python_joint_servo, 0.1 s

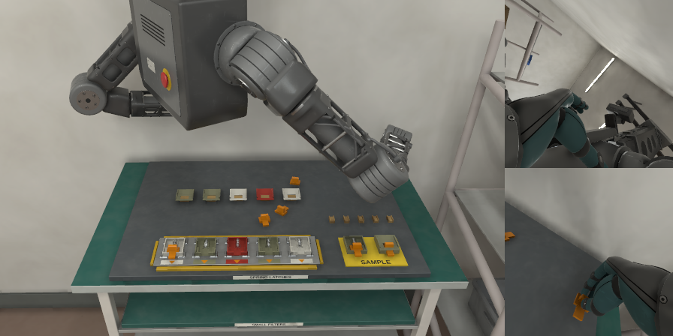R joints 38 31 -61 77 62 -43 -23, 560 -102 92, 1 -1 -100, 58 82 0, 3, tips 15 37 124, 24 54 125, 6 55 125, -10 42 56. L joints -54 13 -7 138 155 -81 13, 147 147 518, -40 -20 90, -79 57 -22, 96, tips 15 12 123, 21 -106 124, 4 -106 125, -13 -107 122. Torso joints 567. Base. Camera -370 -912 873, 42 73 -54, 87 -50 0
right.servo_j([0.665, 0.539, -1.067, 1.345, 1.080, -0.749, -0.393])
right.gripper.move(0.003)
right.move_thumb(0.015, 0.037, 0.124)
right.move_index(0.024, 0.054, 0.125)
right.move_middle(0.006, 0.055, 0.125)
right.move_ring(-0.010, 0.042, 0.056)
left.servo_j([-0.950, 0.220, -0.116, 2.409, 2.697, -1.408, 0.220])
left.gripper.move(0.096)
left.move_thumb(0.015, 0.012, 0.123)
left.move_index(0.021, -0.106, 0.124)
left.move_middle(0.004, -0.106, 0.125)
left.move_ring(-0.013, -0.107, 0.122)
torso.move(0.567)
base.move(0.000, 0.000, 0.000)

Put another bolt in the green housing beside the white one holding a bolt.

right.servo_j([0.552, 0.688, -1.070, 1.612, 0.980, -0.743, -0.252])
right.gripper.move(0.000)
right.move_thumb(0.016, 0.054, 0.118)
right.move_index(0.022, 0.045, 0.122)
right.move_middle(0.005, 0.046, 0.121)
right.move_ring(-0.010, 0.043, 0.056)
left.servo_j([-0.951, 0.220, -0.116, 2.410, 2.697, -1.408, 0.220])
